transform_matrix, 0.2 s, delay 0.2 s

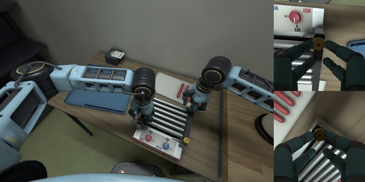R 416 -219 863, 0 0 -100, -96 -27 0, 18, tips 18 -16 131, 19 18 131, -19 15 131, -19 -15 131. L 345 3 863, -1 0 -100, 28 96 0, 18, tips 19 16 131, 19 -18 131, -19 -15 131, -19 15 131. Base. Camera 126 5 1347, 58 5 -81, 8 -100 0
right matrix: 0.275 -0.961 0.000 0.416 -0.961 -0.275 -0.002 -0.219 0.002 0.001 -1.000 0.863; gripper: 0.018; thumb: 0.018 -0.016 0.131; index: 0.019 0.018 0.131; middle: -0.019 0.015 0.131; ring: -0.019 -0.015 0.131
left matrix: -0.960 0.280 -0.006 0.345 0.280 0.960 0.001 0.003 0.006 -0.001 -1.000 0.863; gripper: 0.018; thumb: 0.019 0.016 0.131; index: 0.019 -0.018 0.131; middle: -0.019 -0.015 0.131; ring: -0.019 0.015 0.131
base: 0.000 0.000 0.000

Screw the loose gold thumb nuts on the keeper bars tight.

right matrix: 0.210 -0.978 -0.002 0.417 -0.978 -0.210 0.000 -0.219 0.000 0.002 -1.000 0.862; gripper: 0.001; thumb: 0.018 -0.006 0.127; index: 0.019 0.001 0.124; middle: -0.019 0.000 0.124; ring: -0.019 0.000 0.124
left matrix: -0.936 0.353 -0.001 0.345 0.353 0.936 0.002 0.003 0.002 0.002 -1.000 0.863; gripper: 0.001; thumb: 0.019 0.006 0.127; index: 0.019 -0.002 0.125; middle: -0.019 -0.001 0.124; ring: -0.019 0.001 0.124
